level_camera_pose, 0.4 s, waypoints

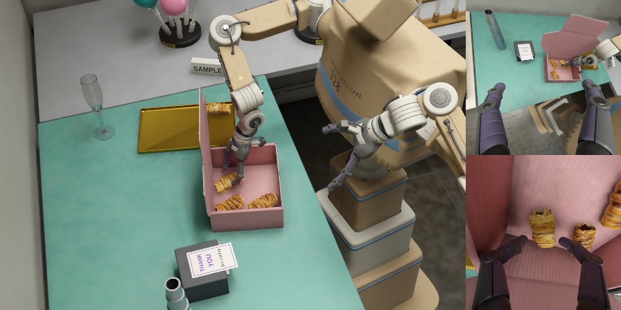R -123 1575 1369, -32 94 -13, 37 0 -93, 52, tips 0 -34 146, 0 34 146. L 143 1176 1060, -64 74 21, 0 -27 96, 126, tips 0 75 146, 0 -74 147. Base. Camera 1628, -5 73 68, 100 7 0
R469894592468594487537500407052t500500500i500500500 L536794515436574521500473596126t500500500i500500500 B500500500

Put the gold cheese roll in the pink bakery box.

R468873601471596494522501402052
